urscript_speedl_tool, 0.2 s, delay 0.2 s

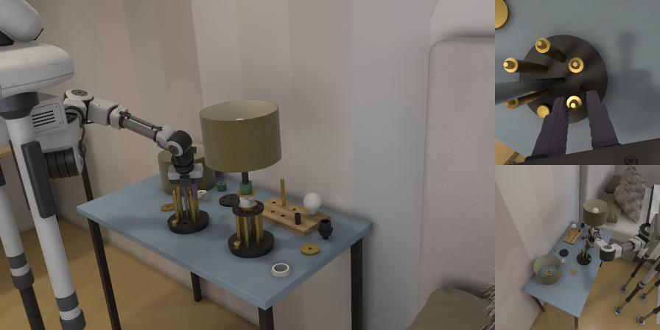R -253 673 1539, 1 95 32, 100 0 -2, 21. Base. Camera 802, -3 35 94, 100 8 0

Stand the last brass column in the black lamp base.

speedl(in_tool([0.035, 0.087, -0.070, -0.20, -0.08, 0.28]), a=5)
rq_move(186)
set_base([0.000, 0.000, 0.00])
